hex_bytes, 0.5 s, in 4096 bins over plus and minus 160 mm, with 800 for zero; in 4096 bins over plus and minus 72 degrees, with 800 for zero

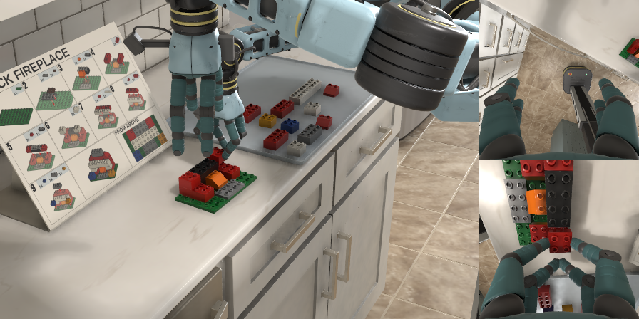R -46 757 1424, -2 100 1, -85 -2 53, 25, tips 19 -19 130, 19 22 131, -19 5 131, -19 -4 131. L -61 452 924, 0 100 0, 8 0 100, 112, tips 19 66 131, 19 -66 131, -19 -66 131, -19 66 131. Base. Camera 1726, -1 48 88, 100 1 0

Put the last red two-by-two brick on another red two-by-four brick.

82F7ED824800800800E9A800800800800800800800800800800800800800800800800800800000800800800800800800800800800800800800800800800
